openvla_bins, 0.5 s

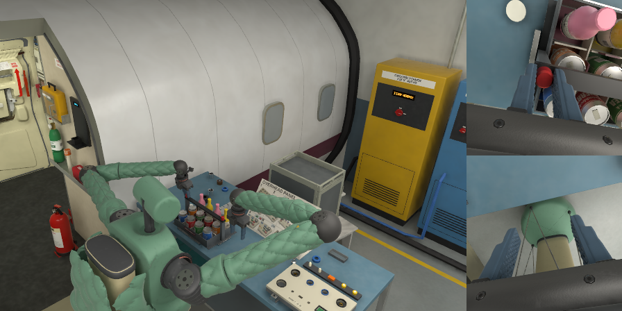R 21 380 1898, -3 89 46, 70 34 -62, 60. L -276 235 2338, 13 80 59, 71 34 -62, 19. Base. Camera 1447, 3 -89 -46

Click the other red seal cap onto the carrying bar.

128 128 129 128 128 128 139 128 122 126 128 128 128 1 128 128 128
